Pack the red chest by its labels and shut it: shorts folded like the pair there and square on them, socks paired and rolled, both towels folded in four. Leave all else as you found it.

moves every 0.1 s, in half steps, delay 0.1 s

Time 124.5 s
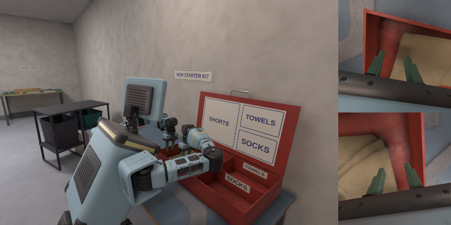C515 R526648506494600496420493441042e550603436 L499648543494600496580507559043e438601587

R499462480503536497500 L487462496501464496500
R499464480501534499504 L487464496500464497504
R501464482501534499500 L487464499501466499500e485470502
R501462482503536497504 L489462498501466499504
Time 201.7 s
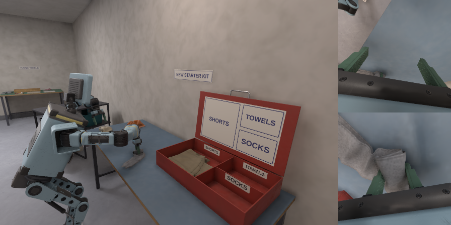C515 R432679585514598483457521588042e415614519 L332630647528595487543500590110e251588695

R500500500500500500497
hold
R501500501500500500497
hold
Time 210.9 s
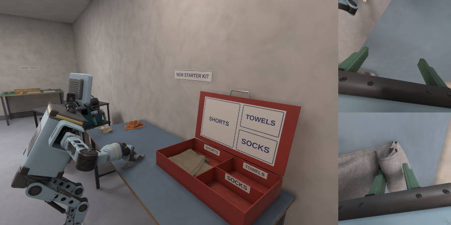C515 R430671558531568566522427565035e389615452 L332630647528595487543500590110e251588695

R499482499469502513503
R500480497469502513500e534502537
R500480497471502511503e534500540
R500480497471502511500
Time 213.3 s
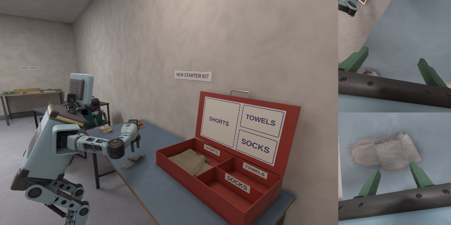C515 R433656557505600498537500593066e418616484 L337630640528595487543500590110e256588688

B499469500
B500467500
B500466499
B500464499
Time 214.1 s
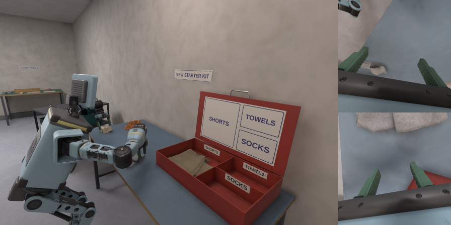C515 R450656533505600498538500593066e435616460 L354630615528595487543500590110e274588663

B500464499
B500466500
B499468500
B499471500
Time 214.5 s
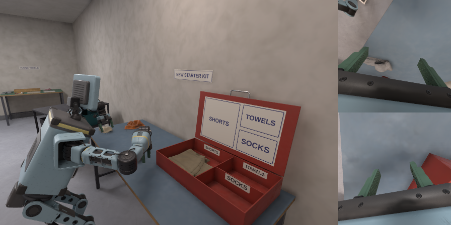C515 R459656519505600498538500593066e444616447 L364630602528595487543500590110e283588651

B500473499
B500476499
B500480500
B500484500
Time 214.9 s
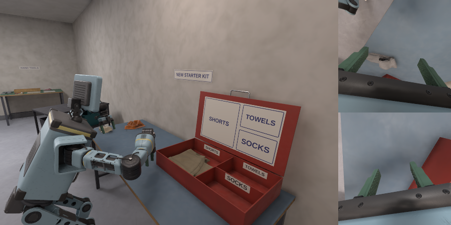C515 R466656509505600498538500592066e451616436 L371630592528595487544500590110e291588641

B500487500
B500491500
B500495500
hold
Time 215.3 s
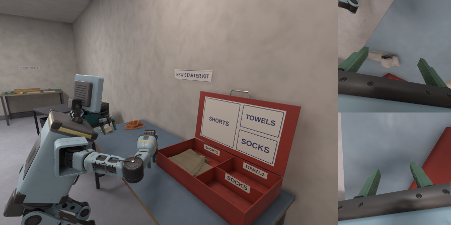C515 R470656504505600498538500592066e454616432 L374630587528595487544500590110e294588636

hold
hold
hold
hold
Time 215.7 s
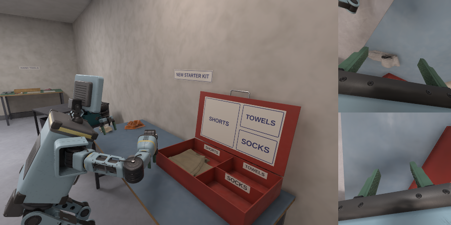C515 R470656504505600498538500592066e454616431 L374630587528595487544500590110e294588636

L526514481503498506493
L554528462505498510487
L566536455505498513500
L563536455505496513493e608476474
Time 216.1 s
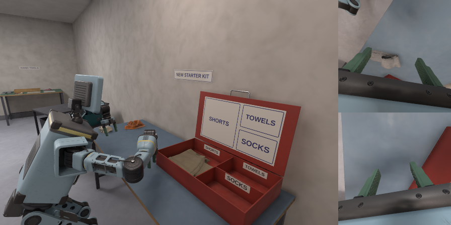C515 R469656504505600498538500592066e454616431 L380633583525596489543499590097e305585635

L560532455505496513500
L562532456506498511493
L563534455506498511500
L563534455505498513494
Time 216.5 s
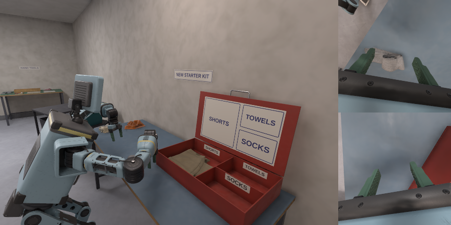C515 R470656504505600498538500592066e454616431 L394641573515599493541500591083e329582628

L562534456505498513500e590502447
L562532456506496511493e583502443
L562532456506496511500e581512439
L558530458505498510500e573516439
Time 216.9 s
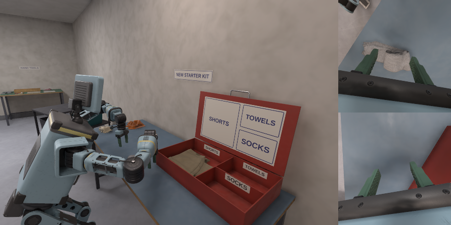C515 R470656504505600498538500592066e454616431 L408648564505600498539500592070e349582617

L534520475503498506500
L511506494
L499500501500500500500
hold
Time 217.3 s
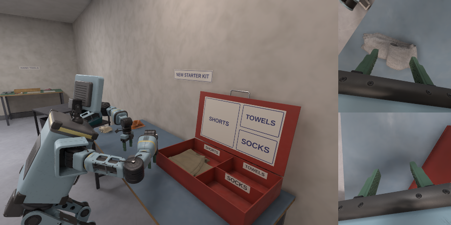C515 R470656504505600498538500592066e454616431 L417653558500600500537500593070e359585608

L503502500
L510516501
L516532501500500500503
L517540502
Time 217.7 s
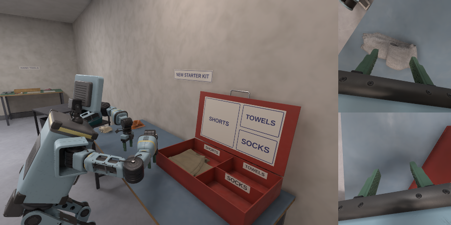C515 R470656504505600498538500592066e454616431 L417654558500600500537500593070e360586608

L520540502
L520540502
L518540501
L518540501499498499500
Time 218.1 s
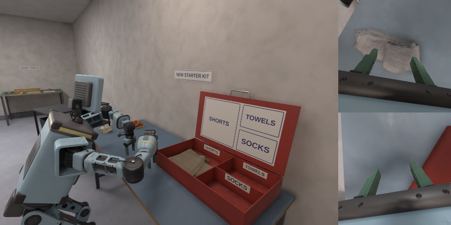C515 R470656504505600498538500592066e454616431 L421663558500600500537500593073e363592607

L517538502499498499503e511516491
L511532502e510514493
L503526500e506512497
L500522500
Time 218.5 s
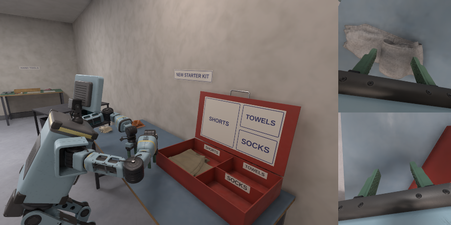C515 R470656504505600498538500592066e454616431 L425670559500600500537500593076e366596605

L500520500
L500522500
L500522500500500500492
L501514501
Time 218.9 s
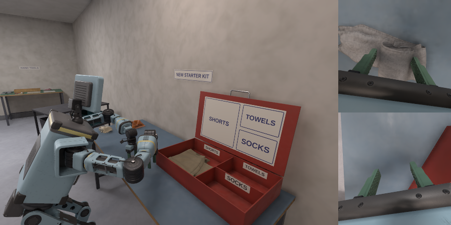C515 R470656504505600498538500592066e454616431 L425676559500600500537500593076e366599605

L503504506500500500490
L502500507
L502500507500500500492
L503500506
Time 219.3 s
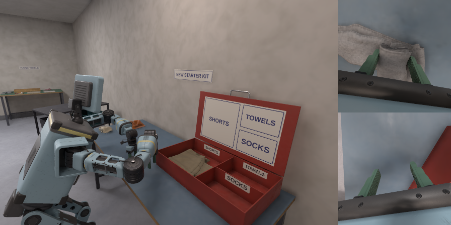C515 R470656504505600498538500592066e454616431 L425678560500600500537500593062e367600605

L503500506500500500494
L502500507
L502500507500500500493
L503502506
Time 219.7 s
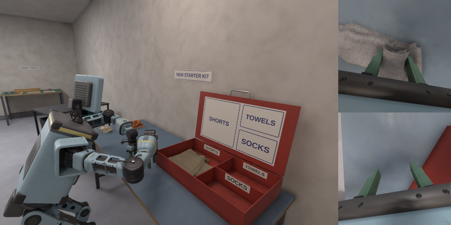C515 R470656504505600498538500592066e454616431 L426678561500600500537500593048e366600605

L503502506500500500493
L505500507
L502500507500500500494
L502500507
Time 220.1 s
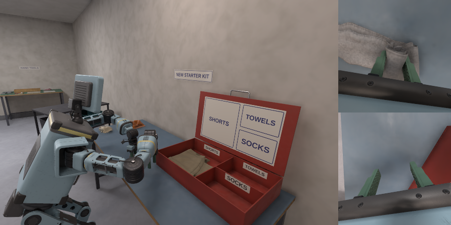C515 R470656504505600498538500592066e454616431 L426678562500600500537500593035e366600606

L503500506500500500493
L503500506
L503502506
hold
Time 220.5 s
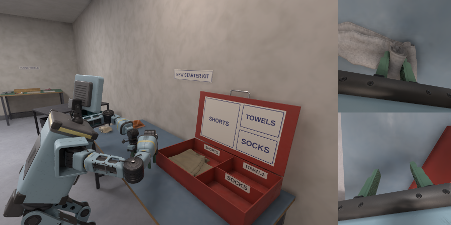C515 R470656504505600498538500592066e454616431 L427678564500600500537500593022e366601606

hold
L500500500500500500490
L500500500500500500490
L500502500500500500493
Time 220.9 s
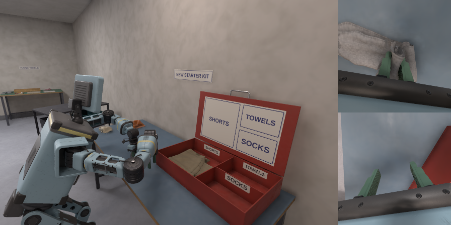C515 R470656504505600498538500592066e454616431 L427678564500600500537500593014e366601606

L500502500500500500493
L500502500500500500494
L500502500500500500494
L500502500500500500495
hold
L500498500
L500484503
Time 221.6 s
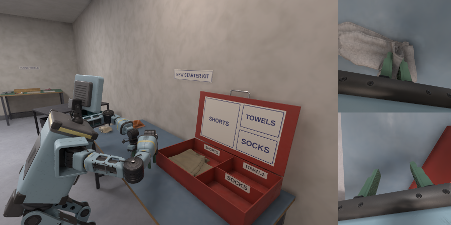C515 R470656504505600498538500592066e454616431 L427678564500600500536500593011e366601606

L502468504
L503460506
L503460506e497476500
L502460504e496474499
